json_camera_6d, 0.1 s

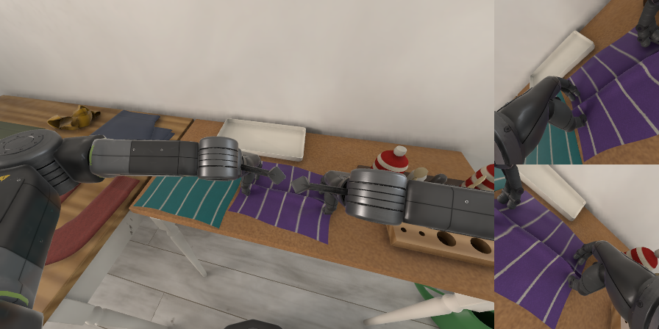R 199 99 498, 4 67 74, 23 -72 65, 38, tips 16 29 122, 24 86 126, 6 78 124, -10 40 61, -21 40 55. L 9 56 548, 4 68 73, -35 69 -63, 42, tips 16 -22 124, 23 -81 125, 6 -76 124, -10 -41 63, -21 -39 57. Base. Head 12 36. Camera 453, -4 -68 -73
{"right": {"position": [0.199, 0.099, 0.498], "rotation": [-0.973, -0.143, 0.178, 0.226, -0.724, 0.652], "gripper": 0.038, "thumb": [0.016, 0.029, 0.122], "index": [0.024, 0.086, 0.126], "middle": [0.006, 0.078, 0.124], "ring": [-0.010, 0.040, 0.061], "little": [-0.021, 0.040, 0.055]}, "left": {"position": [0.009, 0.056, 0.548], "rotation": [0.936, 0.227, -0.269, -0.349, 0.695, -0.629], "gripper": 0.042, "thumb": [0.016, -0.022, 0.124], "index": [0.023, -0.081, 0.125], "middle": [0.006, -0.076, 0.124], "ring": [-0.010, -0.041, 0.063], "little": [-0.021, -0.039, 0.057]}, "base": [0.000, 0.000, 0.000], "head": [0.202, 0.621]}

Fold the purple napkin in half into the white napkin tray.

{"right": {"position": [0.200, 0.102, 0.500], "rotation": [-0.973, -0.141, 0.181, 0.226, -0.719, 0.657], "gripper": 0.038, "thumb": [0.015, 0.019, 0.124], "index": [0.024, 0.081, 0.125], "middle": [0.006, 0.079, 0.125], "ring": [-0.010, 0.040, 0.062], "little": [-0.021, 0.040, 0.055]}, "left": {"position": [0.009, 0.059, 0.552], "rotation": [0.936, 0.228, -0.269, -0.350, 0.692, -0.632], "gripper": 0.021, "thumb": [0.017, -0.033, 0.121], "index": [0.023, -0.070, 0.124], "middle": [0.006, -0.069, 0.123], "ring": [-0.010, -0.041, 0.061], "little": [-0.020, -0.039, 0.055]}, "base": [0.000, 0.000, 0.000], "head": [0.200, 0.620]}
